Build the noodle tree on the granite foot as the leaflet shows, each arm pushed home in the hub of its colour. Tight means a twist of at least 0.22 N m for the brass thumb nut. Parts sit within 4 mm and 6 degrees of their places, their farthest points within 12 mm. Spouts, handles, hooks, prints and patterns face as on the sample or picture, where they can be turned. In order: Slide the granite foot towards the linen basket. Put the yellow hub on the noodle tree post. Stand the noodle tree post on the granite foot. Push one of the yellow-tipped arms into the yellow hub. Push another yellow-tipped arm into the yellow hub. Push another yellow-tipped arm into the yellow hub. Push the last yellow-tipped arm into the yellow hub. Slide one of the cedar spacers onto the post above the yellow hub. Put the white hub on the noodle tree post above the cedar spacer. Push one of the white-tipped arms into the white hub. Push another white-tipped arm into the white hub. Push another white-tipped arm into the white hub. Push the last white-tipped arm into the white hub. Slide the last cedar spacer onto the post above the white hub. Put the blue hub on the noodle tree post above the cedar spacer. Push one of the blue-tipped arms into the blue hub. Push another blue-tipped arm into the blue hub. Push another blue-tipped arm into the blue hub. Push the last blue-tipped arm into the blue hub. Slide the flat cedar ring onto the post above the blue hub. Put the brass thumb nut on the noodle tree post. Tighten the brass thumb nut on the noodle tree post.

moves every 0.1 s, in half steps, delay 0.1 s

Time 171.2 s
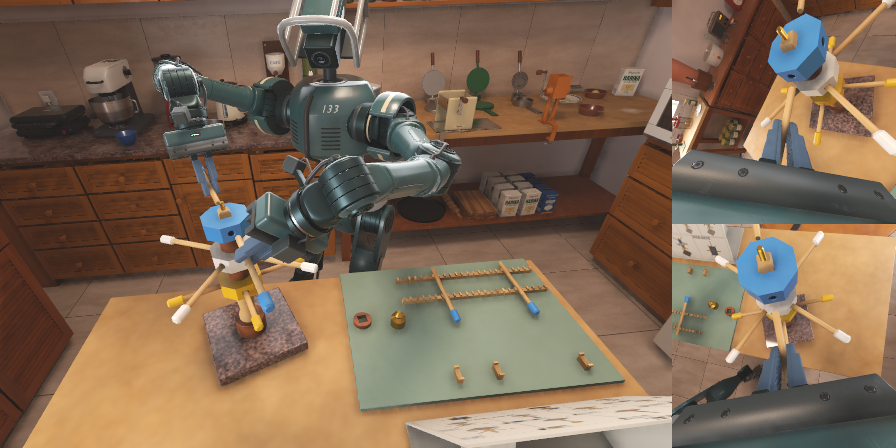C534 R437585406521588457411499455009e393547497 L463585354425564516565569532009e546573404

R500500500
hold
hold
hold
R508502488 L495504509
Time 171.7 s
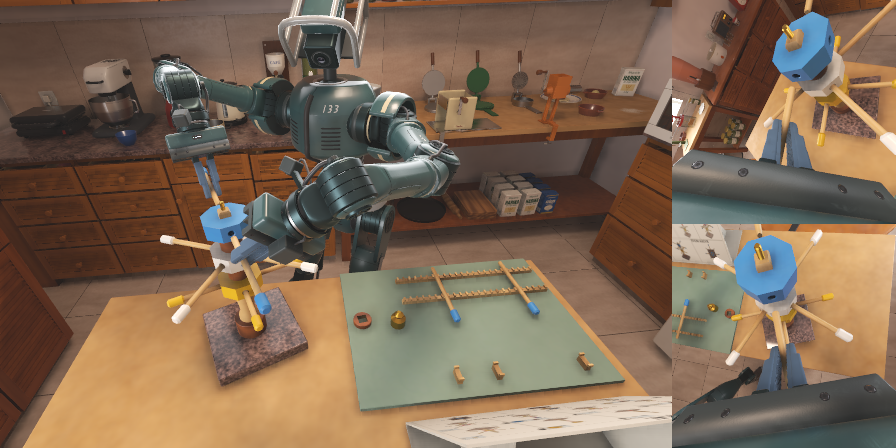C534 R437585406521587456411500455009e393547497 L463585354424564515565569532009e546573404

R513504477 L490506520
R514504475500502500500 L490506520501500501500
R510500480 L493502517
R509500484 L493500517
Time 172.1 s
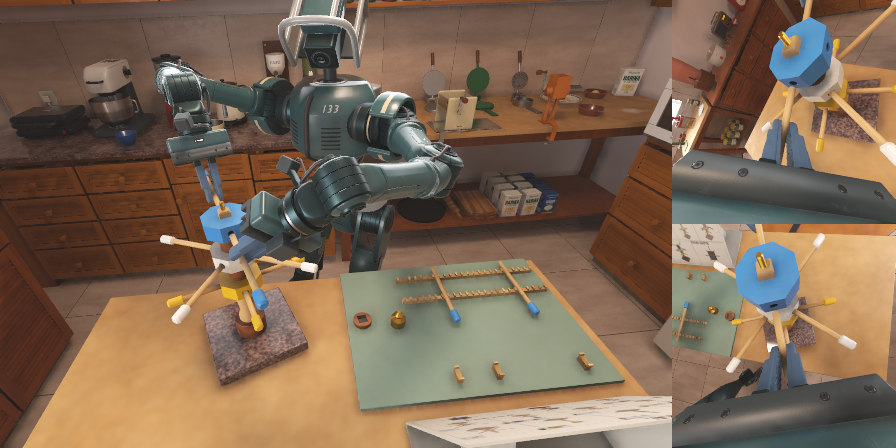C534 R439586402521588457410500456009e396548494 L461586357424563515565569532009e548574404

R508500485 L492498515
L495500509
R504500493
L494500510
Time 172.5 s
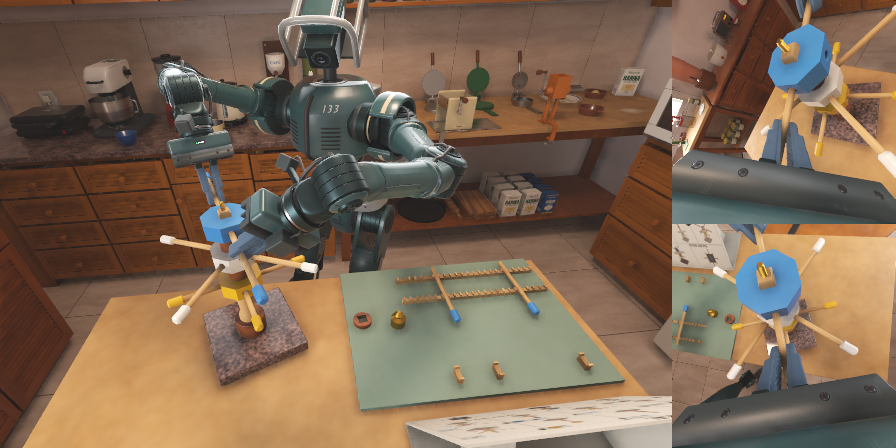C534 R440586400521588457410500456009e398548492 L461586359424563514564569533009e550574404

hold
hold
R508500488 L490500515
R510500482 L486500522
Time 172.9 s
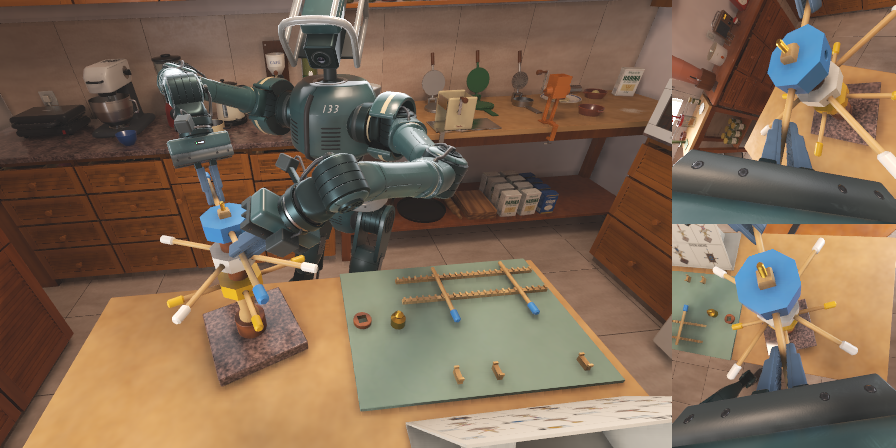C534 R440586400521588457410500456009e398548492 L461586359424563514564569533009e550575404

R513500479499498499500 L485500526
R513502479 L483500528
R513502479 L483500528
R513502479 L486500525
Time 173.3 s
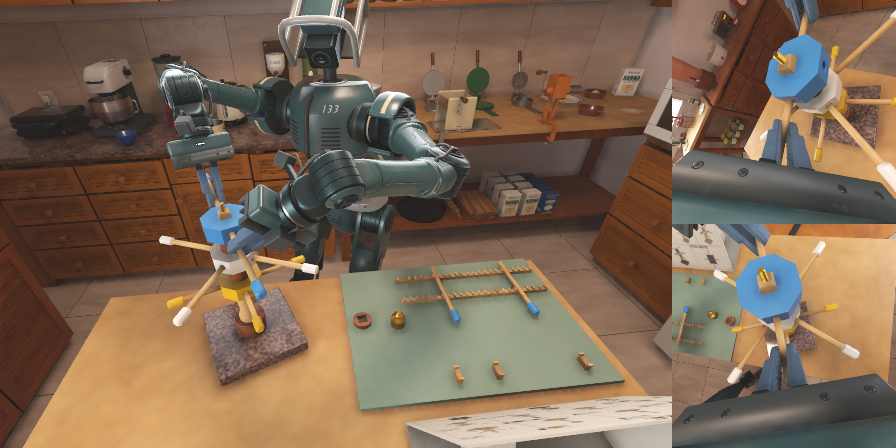C534 R441586398521588457410500456009e401549489 L459586362424563514564570533009e551575405

L487500521
R508502491496500499500
L488500516503506500500
hold
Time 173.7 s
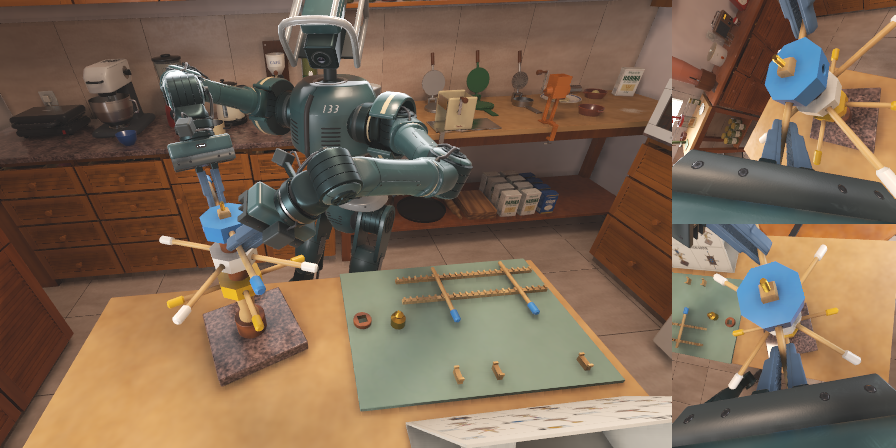C534 R442586396521588457410500455009e402549488 L459586363424563513564570533009e552575405

hold
R503500497 L493500507
R500500503499500499500 L496500502501504501500
R499500504500500500500 L499500499
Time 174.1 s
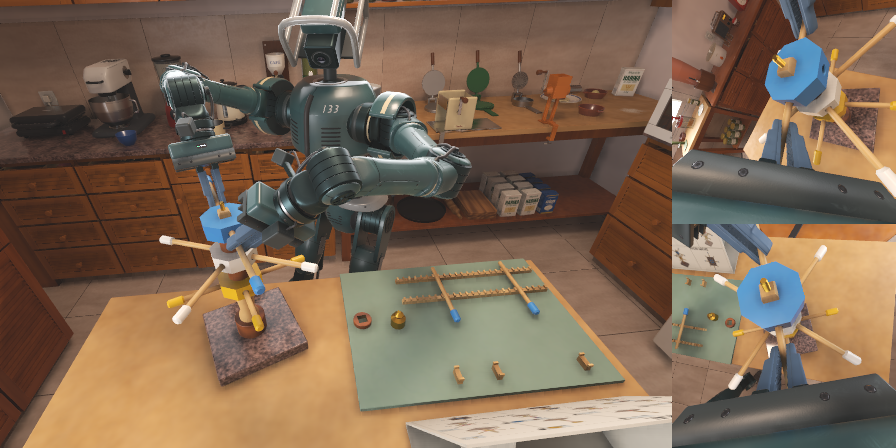C534 R442586396521588457410499456009e402549488 L459586363424564514564569533009e551575405

R500500503500500500512 L500500500501500501512
L501500499
R499500501 L501500499500500500500
hold
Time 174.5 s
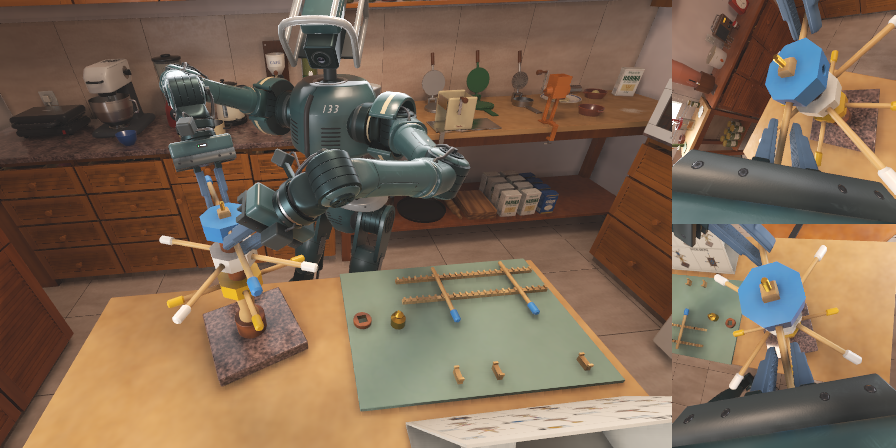C534 R442586397521588456410499456021e401549489 L458586363424563515564569533021e551575405

R499498501 L503498500
R496482507 L515488498
R491462519501498501500 L532474497499500499500
R492448539502492504500 L554462500497500495500
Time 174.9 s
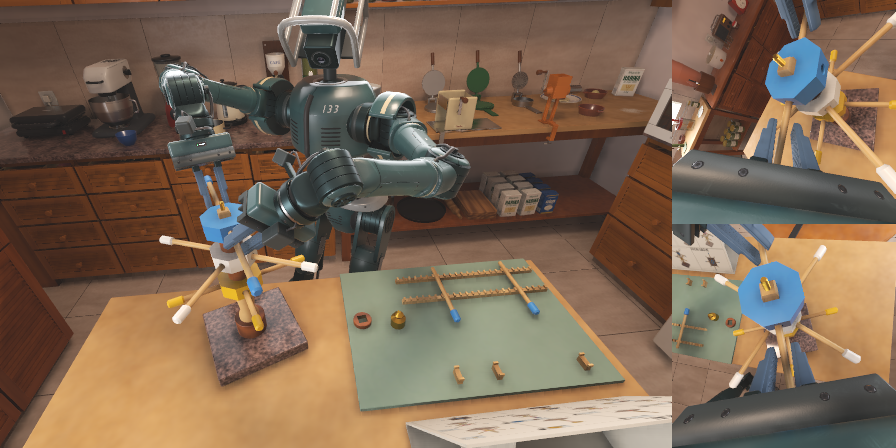C534 R442584397521588456410500456021e401548489 L460585363424563516564569532021e552575405

R497448554505482507500 L569464513492506491500
R511480566508468509500 L565492544486516480500e549480511
R527520572509456514500 L548526572484526470500e539486511
R532540572511450512500e481508515 L537542581484530467500e530492508
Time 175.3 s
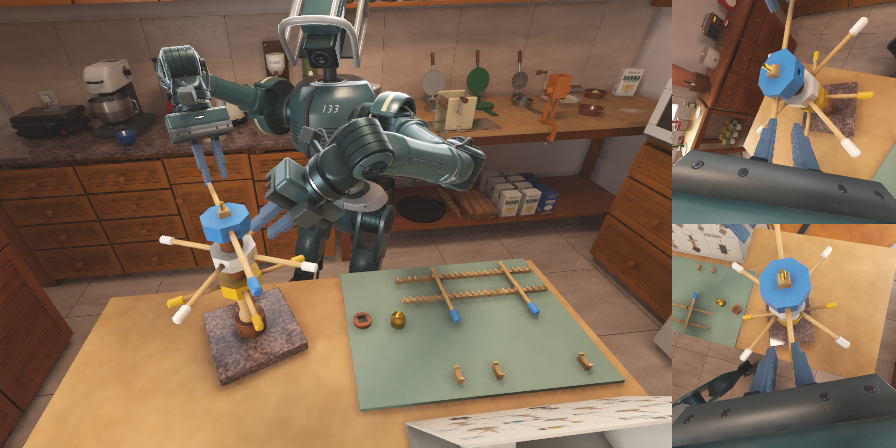C534 R442576408522590462417497445021e398544494 L472579367430570515571566525021e560571406

R528540565509452511500 L533540575487530470500e519494506
R523528550507462507500 L524528557490524478500
R516522536506474505500 L516520539495516485500
R508510515503486503500 L508510518498508493500
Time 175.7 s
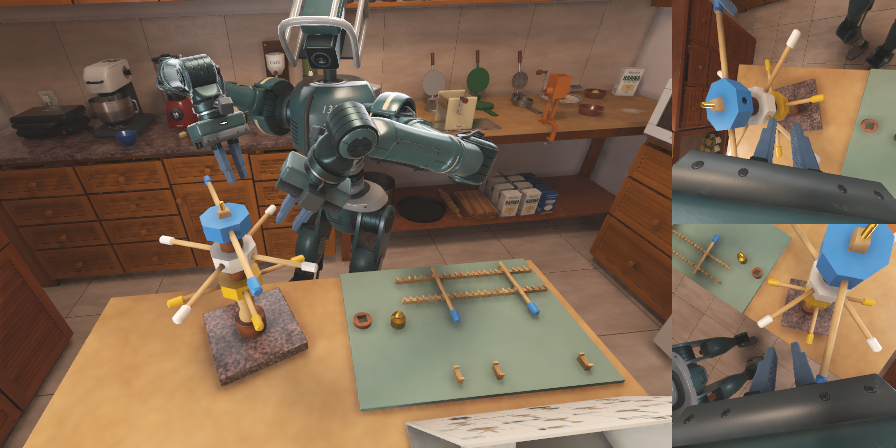C534 R447584421525594475440495420021e394546497 L479587382450584520586551504021e565570408

R503504505 L503504505500504497500
hold
hold
B500500501
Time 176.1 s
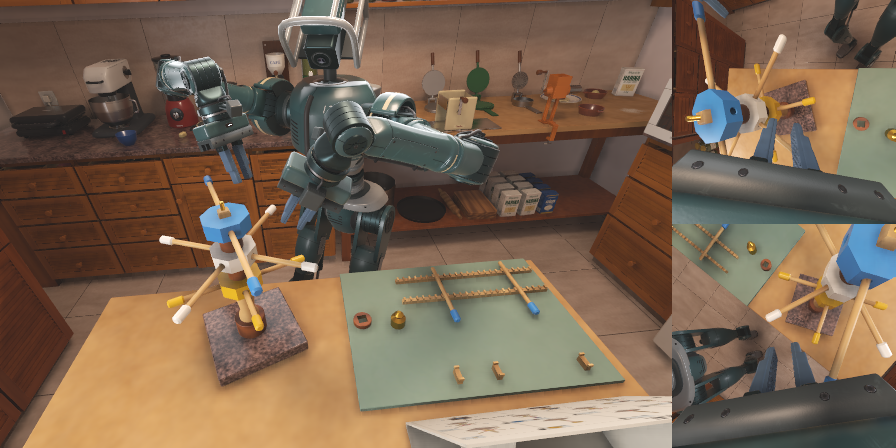C534 R449585423525594478445495417021e394547497 L480588384453586521588548500021e565570408

B500501506
B500503515
R501500499 B500506526
B501508536
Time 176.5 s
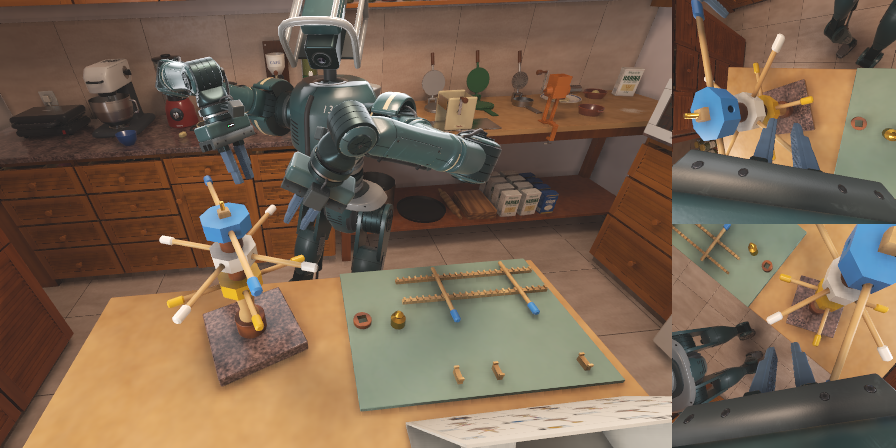C534 R452585421526594479447495415021e396547492 L484588383453586519588548502021e570570410

B501510547
B501512555
B500514564
B500515569
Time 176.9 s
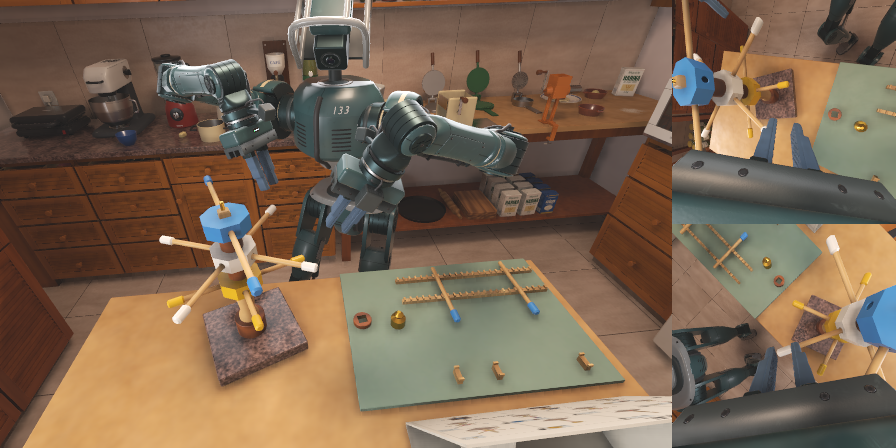C534 R467585414528594482458495410021e403547479 L504588380451586514587548513021e585570416

B500516574
B501517579
B501517582
B500517582
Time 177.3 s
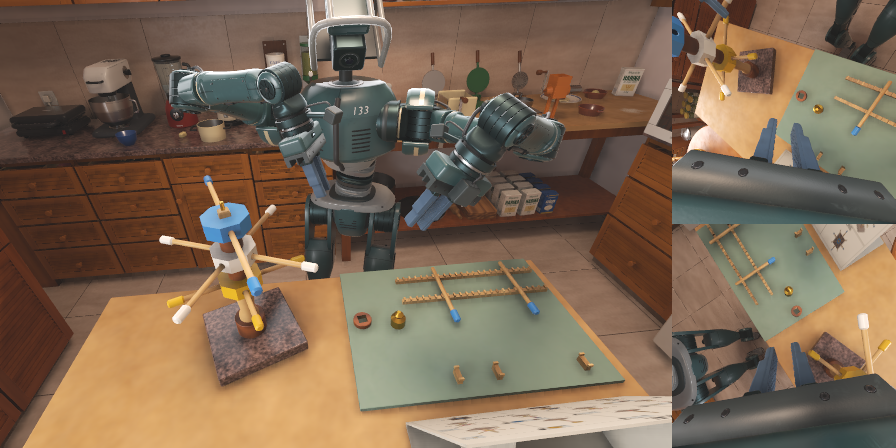C534 R497585406531594488478495403021e421547455 L540588381449586503582548531021e612570433

B500518582
B500517578
B501516574
B501515570
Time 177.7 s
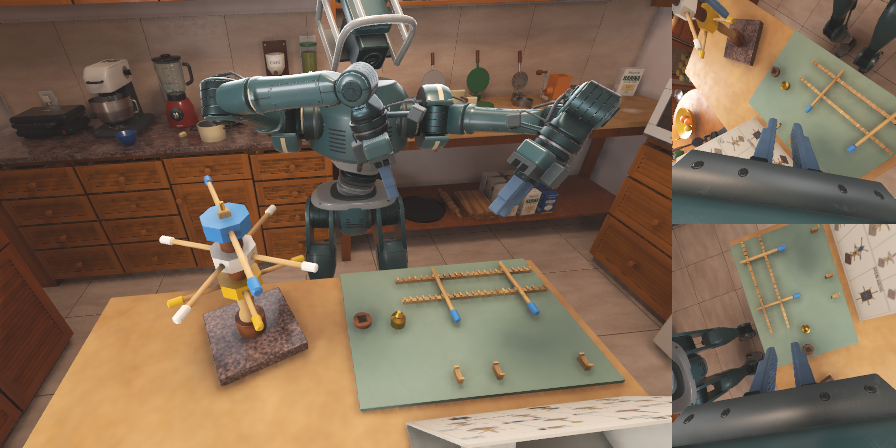C534 R532585405533594496502495400021e445547434 L580588390450586490572548550021e636570459

B501514564
B500512557
B500510547
B500508537
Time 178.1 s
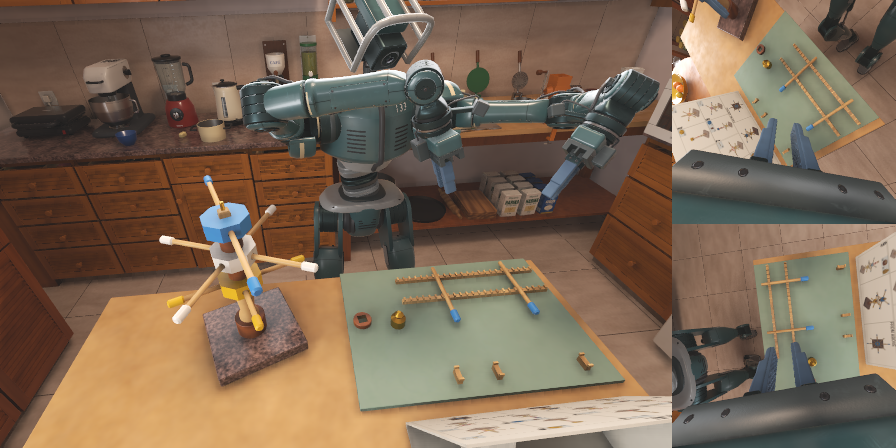C534 R559585409533594503521495402021e468547422 L609589404452586481561548563021e651570482

B501505527
L499500499 B501503516
hold
hold
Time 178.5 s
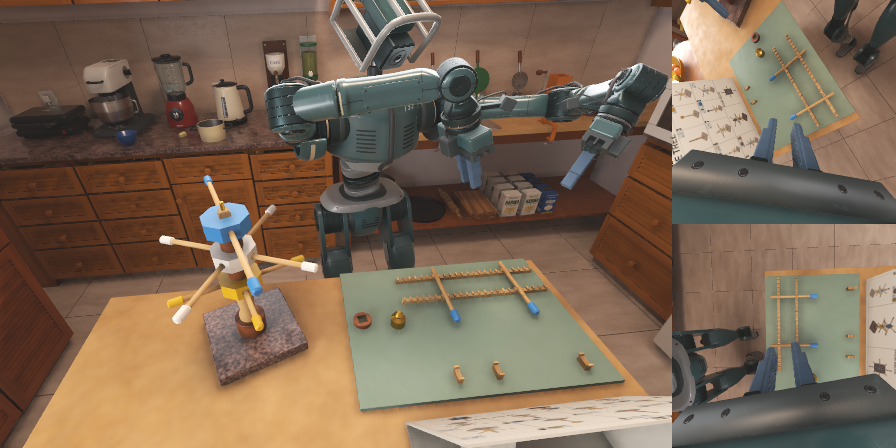C534 R571585413533594505529495404021e479547418 L621588413454586477556548568021e656570494

hold
hold
hold
R499516501500490503500 L499514501503506497500
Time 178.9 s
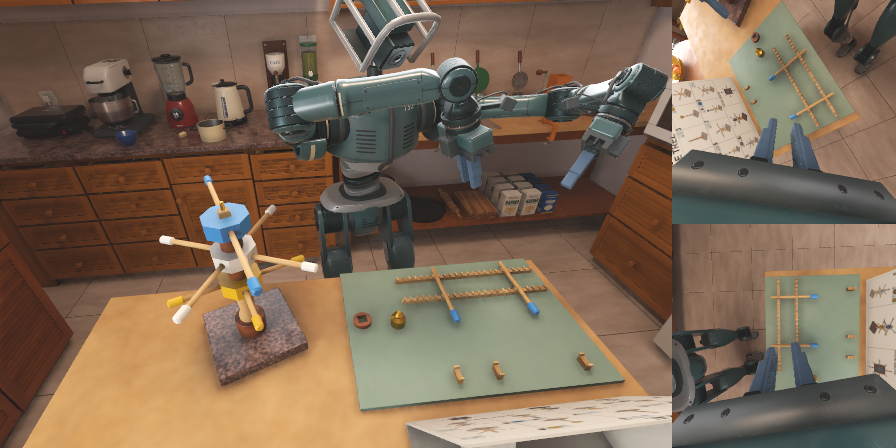C534 R570585413533594505529495404021e479547418 L620588412454586477556548568021e656570493

R496536502500478506500 L495530503505512491500
R494558500500464506500 L490552505510518485500
R493572499502454507500 L489566506513524482500
R490584499505446507500 L488580508517530481500
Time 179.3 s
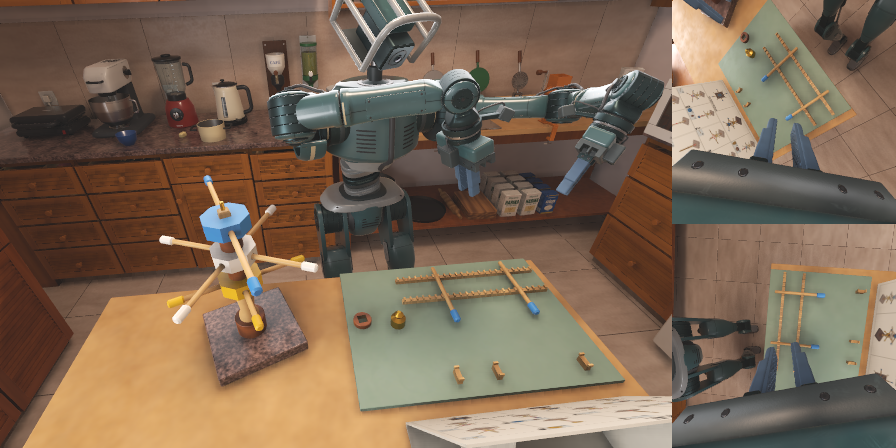C534 R570592413529595510543496410021e480551416 L619594413458589484564542565021e655571491

R490586499506444505500 L486586509520534480500
R490588502506442502500 L485592511522536482500
R490584502507444501500 L486588509522536482500
R490586502510442501500 L485588511523536483500e469516451
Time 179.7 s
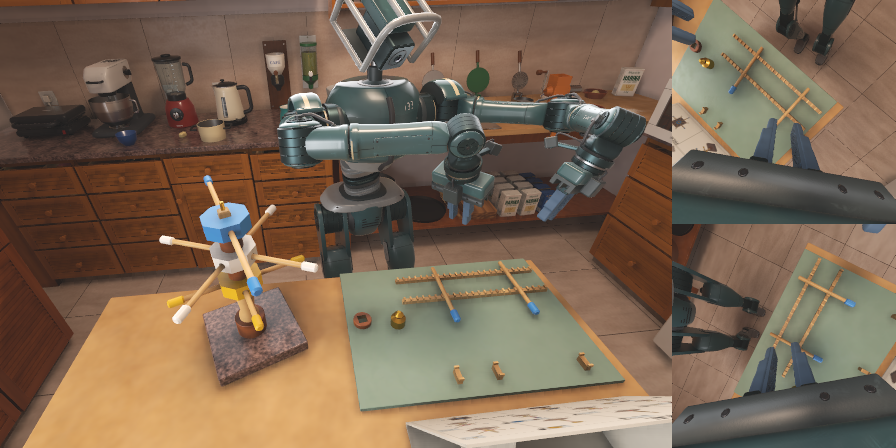C534 R568609413518596523575502433021e484563413 L616612415469595506582524552021e651574483

R490584499511444499500 L486586509525536487500
R490588502512444495500e528556498 L486586509525536490500
R490586502514446494500 L486586509526536491500
R490582502515448492500 L486576509525532493500
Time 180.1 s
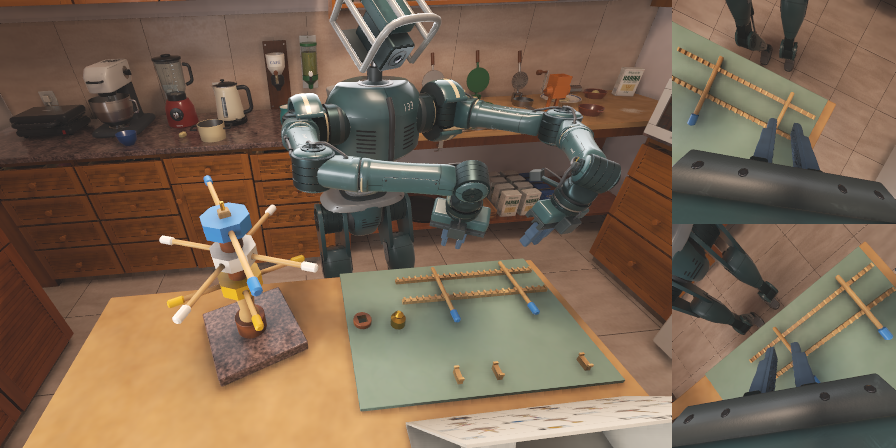C534 R566630413505593538596505474021e491578412 L613632417485593532596506528021e642580470

R490574502515452492500 L488566508521526495500
R494556500512462492500 L492546506517520496500
R497538500508474494500 L495530503510512498500
R497520500 L496514502506506500500
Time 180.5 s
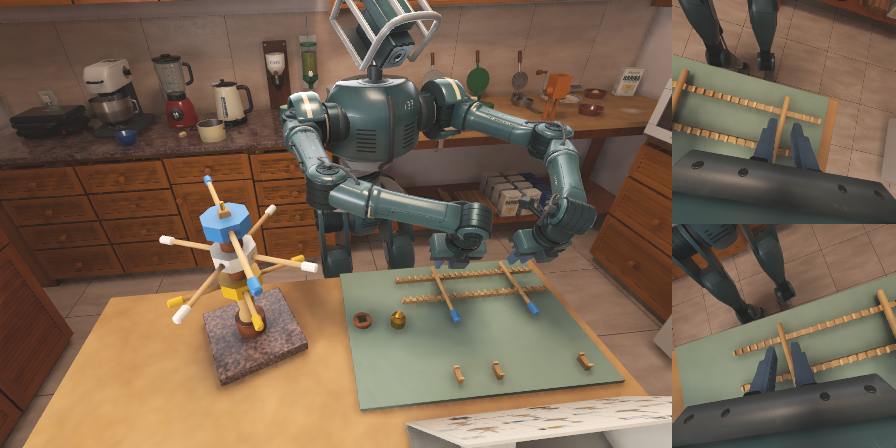C534 R564643414497588547600501503021e495586414 L611644418494588547599500512021e636585464

R497506500500496500500
hold
hold
R503518500 L503520500499500499500
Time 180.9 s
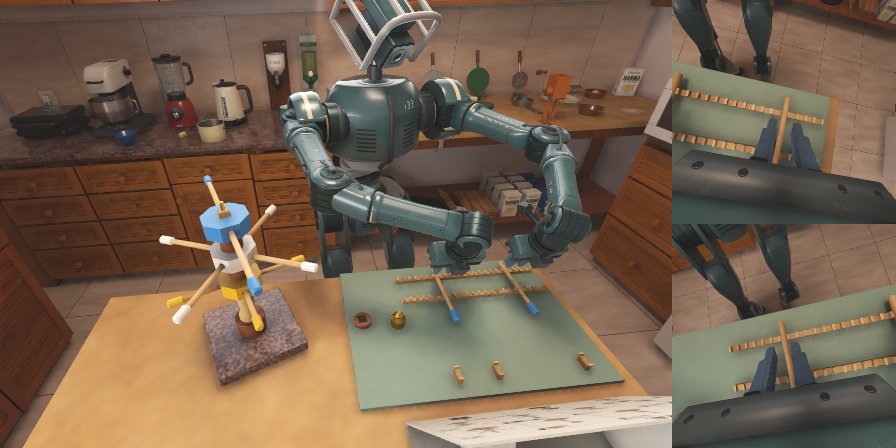C534 R563646414495588548600500509021e497588414 L611646419496587549600500509021e634586463

R503538500 L503538500
R500546500 L503546500
R499542499 L501542499
R500536500 L500536500
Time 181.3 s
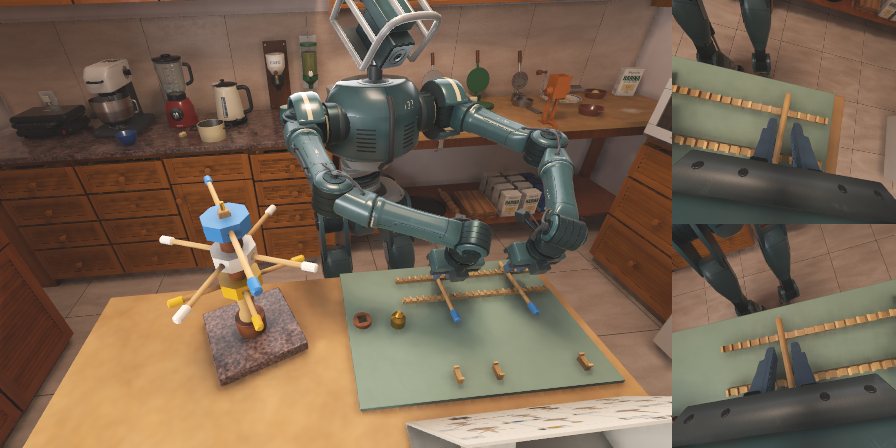C534 R564652413495588548600500509021e498591415 L611652419496587549600499509021e633589462

R501530501 L499530501
R500518500 L500518500
hold
L500500500
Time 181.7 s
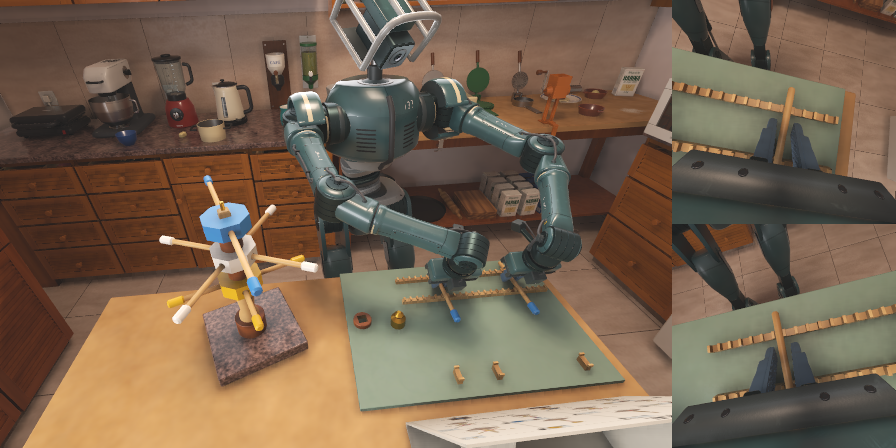C534 R564658414495588548600501509021e499594416 L611658419496587549600499509021e632592462

R500498500500500500479 L500500500500500500479
hold
hold
hold
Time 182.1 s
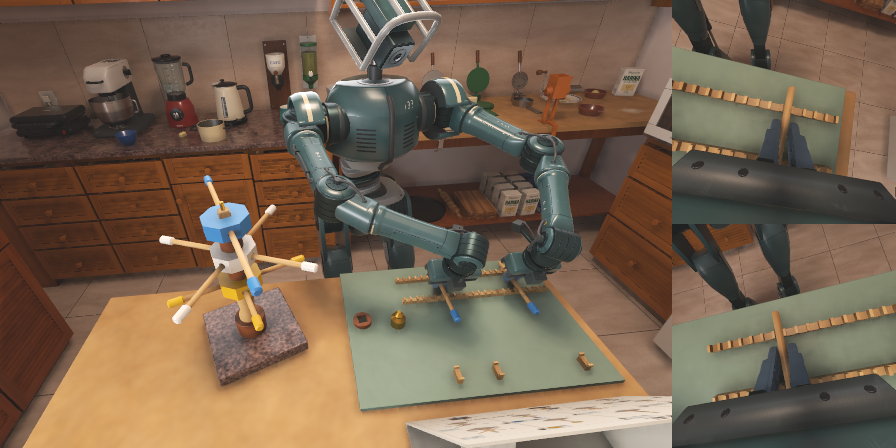C534 R563658413495588548600501509010e499594416 L611658419496587549600499509010e632592462

hold
hold
R501476501 L501490501
R500450500 L501478501
R493422499499502499500 L500464500
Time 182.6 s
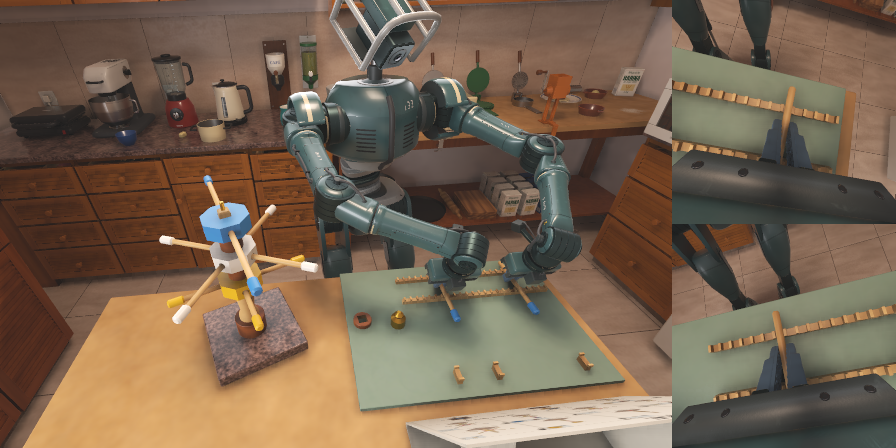C534 R564656414495588548600501509009e498594416 L611658419496587549600499509009e632592462

R481408497499504499500 L499456499
R461404489497508497500 L496446499499498499500
R444410485497512497500e422444482 L491442498499494499500
R431418481494514498500e411450488 L481442497496488496500
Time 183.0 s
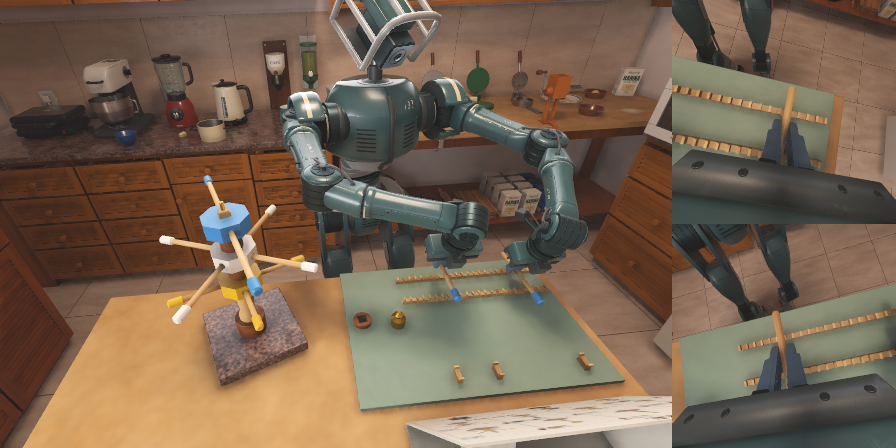C534 R560638413498589546600499506009e490584412 L611649419496588548600499510009e634588463

R427424483494516498500e408458495 L471446493494480495500e506462502
R425424482494516495500 L463454491493474493500e501456499
R424424480494516495500 L457466488491470492500
R424424480494516495500 L455470487490468491500
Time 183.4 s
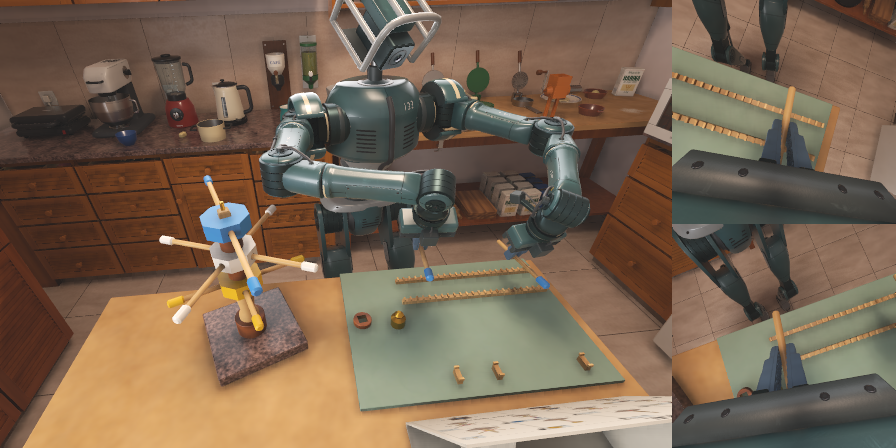C534 R545621409506591542600496494009e471575411 L605638417493590544597496523009e635580463

R425424482496516496500 L454470488491468492500
R425426482496516496500 L454470488490468494500
R424424480496516496500 L454472488490466494500
R424424480496516496500 L455472487491466495500
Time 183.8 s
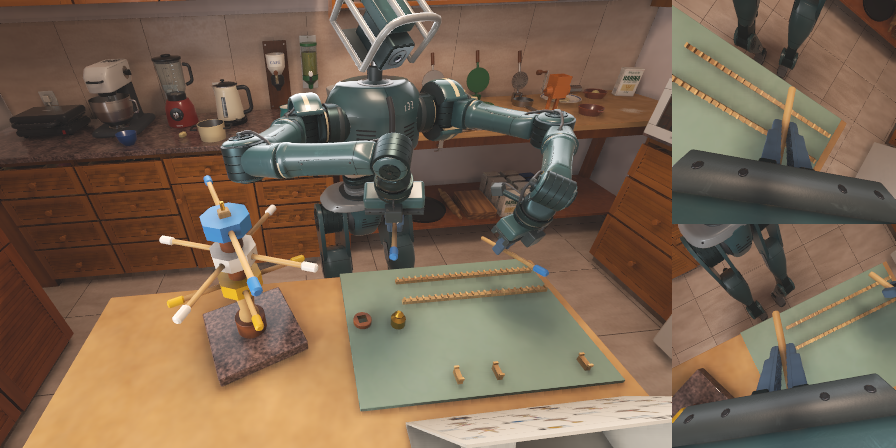C534 R529605405514592537598491483009e453568415 L596631415490593535589493545009e634576463

R425424482494516495500e439470532 L455470487493466496500
R425424482495516493500 L454472488491466498500
R425424482497516495500 L454472488491466498500
R425424479497516495500 L455470487491466498500
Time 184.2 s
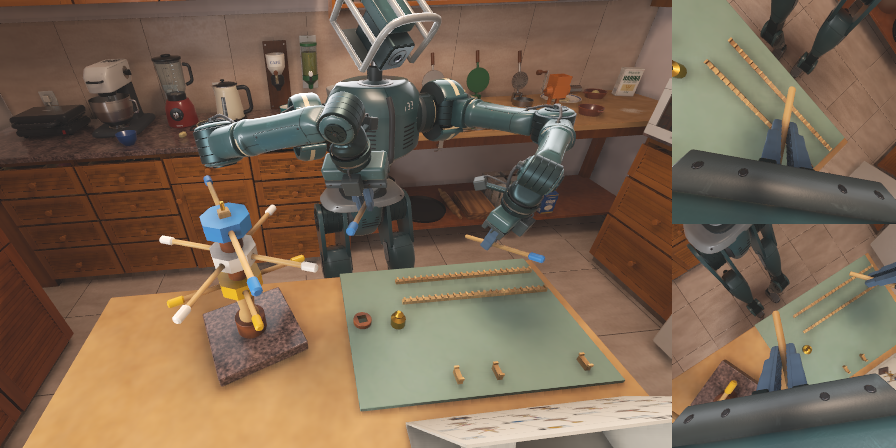C534 R512589401523592531595486471009e440563421 L586625412486596525575493566009e633573462

R425426479497516495500 L455470487493466499500e490474496
R424424480498516493500 L454470488493466499500
R424424483498516493500e472474529 L456470490494466500500
R424424480498516493500e474458536 L457472488494466500500e488492492
